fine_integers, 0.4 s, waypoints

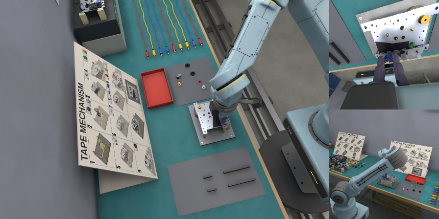R 445 -79 79, 0 1 -100, 1 -100 -1, 17. Camera 622 276 791, 0 -52 -85, -97 19 -12
44484,-7889,7887,-31354,-208,-45,1663

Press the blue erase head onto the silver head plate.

44484,-7988,6833,-31372,-191,-29,707
